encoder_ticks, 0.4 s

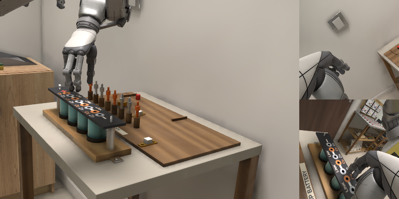R joints 117 31 -113 80 -41 101 20, 507 -43 115, 3 -5 -100, -81 -58 1, 74, tips 11 7 134, 25 96 135, 6 97 135, -11 44 71. L joints 77 90 -36 126 91 -92 57, 540 343 304, 0 0 -100, -100 0 0, 104, tips 9 10 133, 25 -112 135, 6 -113 135, -11 -113 131. Torso joints 588. Base. Camera 111 -868 343, 58 76 -28, 81 -59 7
3379,2397,761,2963,1577,3202,2278,74,11,7,134,25,96,135,6,97,135,-11,44,71,2929,3074,1641,3476,3087,1006,2693,104,9,10,133,25,-112,135,6,-113,135,-11,-113,131,588,0,0,2048

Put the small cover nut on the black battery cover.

3422,2219,777,2837,1368,3196,1803,42,14,23,134,25,79,135,6,79,135,-11,44,72,2931,3072,1641,3476,3088,1004,2695,104,9,10,133,25,-112,135,6,-113,135,-11,-113,131,588,0,0,2048
